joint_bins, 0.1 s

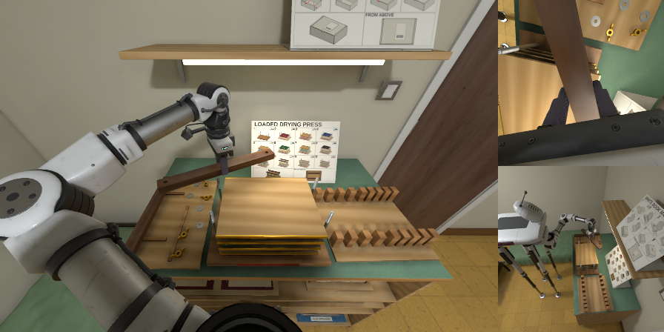R joints -66 108 77 103 -111 -98 23, 701 89 255, 0 0 -100, 90 43 0, 38. Torso joints 676. Base. Head 0 39. Camera 256 0 618, 78 0 -63, 0 -100 0

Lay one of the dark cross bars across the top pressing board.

139 128 128 130 129 128 139 64 128 128 128 128 128 128
